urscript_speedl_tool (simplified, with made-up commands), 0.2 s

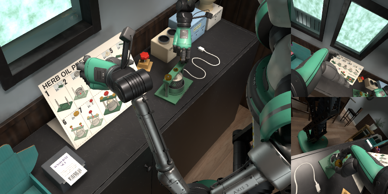R 173 1006 1121, -1 100 0, -8 0 -100, 22, tips 14 28 124, 24 63 125, 7 67 125, -10 43 56, -22 42 51. L -98 606 662, 15 55 82, 99 -6 -14, 96, tips 15 12 123, 21 -106 124, 4 -106 125, -13 -107 122, -28 -104 102. Base. Camera 1150, 0 75 66, 100 0 0

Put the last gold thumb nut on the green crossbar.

right: speedl(in_tool([-0.002, 0.002, -0.001, 0.02, -0.01, 1.15]), a=5)
right: rq_move(236)
right: set_thumb([0.000, -0.010, 0.003])
right: set_index([0.000, 0.009, 0.002])
right: set_middle([0.000, 0.005, 0.000])
right: set_ring([0.000, 0.000, 0.000])
right: set_little([0.000, 0.000, 0.000])
left: speedl(in_tool([0.000, 0.000, 0.000, 0.00, 0.00, 0.00]), a=5)
left: rq_move(0)
left: set_thumb([0.000, 0.000, 0.000])
left: set_index([0.000, 0.000, 0.000])
left: set_middle([0.000, 0.000, 0.000])
left: set_ring([0.000, 0.000, 0.000])
left: set_little([0.000, 0.000, 0.000])
set_base([0.000, 0.000, 0.00])
